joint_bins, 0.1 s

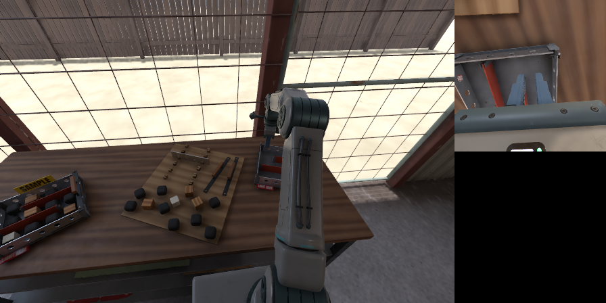R joints 17 48 6 70 -6 63 -79, 677 -150 973, 0 -1 -100, 93 -36 0, 16. Torso joints 547. Base. Camera 6 139 1564, 73 -10 -68, -13 -99 0

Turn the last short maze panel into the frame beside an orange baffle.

119 127 128 131 127 126 138 38 128 128 128 128
